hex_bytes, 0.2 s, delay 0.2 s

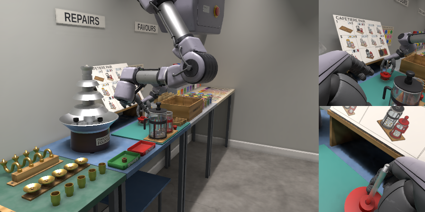R -97 444 1616, -1 95 -30, -99 2 10, 24, tips 16 21 125, 23 76 126, 5 44 71, -11 41 62, -27 38 57. L -84 271 1163, 48 68 55, 56 25 -79, 96, tips 15 10 124, 26 -103 125, 5 -104 125, -16 -104 121, -39 -101 104. Base. Camera 513, 0 23 97, 100 -1 0

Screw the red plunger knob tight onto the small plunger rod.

76880478E800800800BF2800800800800800800800800800800800800800800800800800800800800800000800800800800800800800800800800800800800800800800800800
